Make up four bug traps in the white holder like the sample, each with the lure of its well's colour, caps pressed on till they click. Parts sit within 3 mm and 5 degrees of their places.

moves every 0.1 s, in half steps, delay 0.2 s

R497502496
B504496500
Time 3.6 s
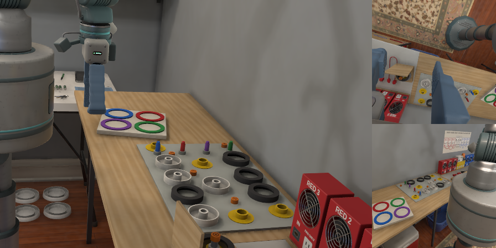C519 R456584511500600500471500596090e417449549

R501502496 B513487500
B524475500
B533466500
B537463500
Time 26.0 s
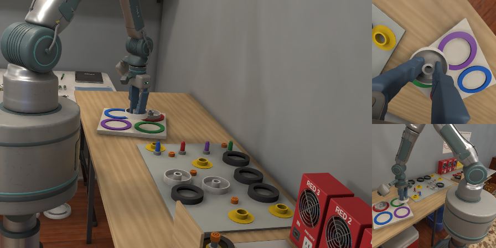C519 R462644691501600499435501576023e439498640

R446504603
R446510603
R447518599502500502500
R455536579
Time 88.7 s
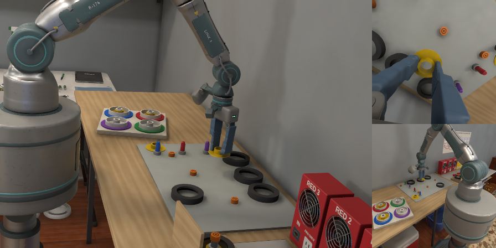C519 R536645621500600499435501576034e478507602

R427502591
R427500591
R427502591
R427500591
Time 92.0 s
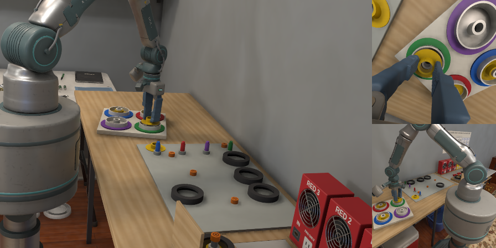C519 R479653693500600500435500576034e449508645

hold
hold
R497502496
R499496496
R500492498
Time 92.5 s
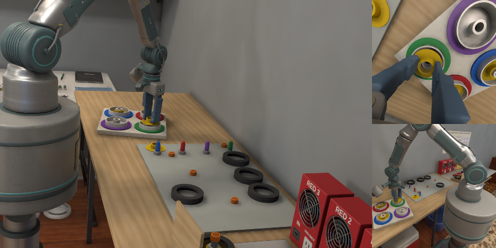C519 R479653693500600500435500576034e449508645

R502488500
R502492500
hold
hold
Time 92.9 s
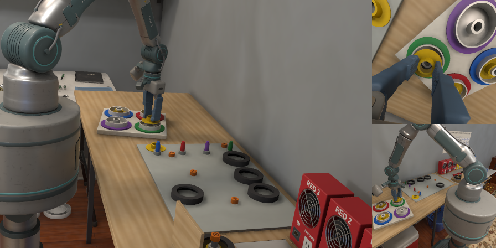C519 R479651694500600500435500576034e448507644

hold
hold
hold
hold
hold
R499500496
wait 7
R495504495
R494506493
R495506495
R497506496
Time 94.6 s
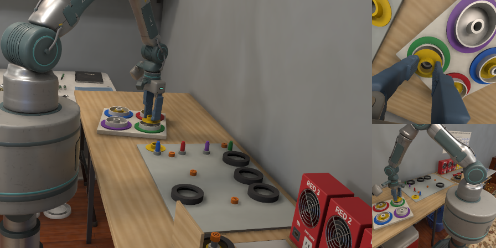C519 R479651694500600500435500576034e448507644

R499508496
R499510496
R500508498
R500510498
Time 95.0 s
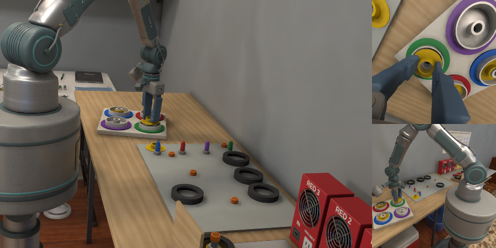C519 R479653693500600500435500576034e449508645

hold
hold
R500502498
R500494498
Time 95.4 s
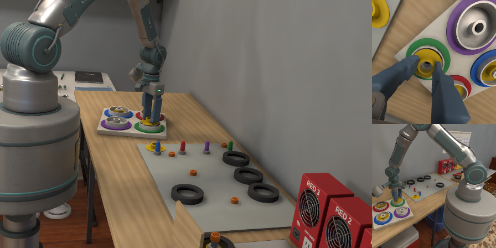C519 R479653693500600500435500576034e449508645

R502490498
R502488500
R502494498
hold
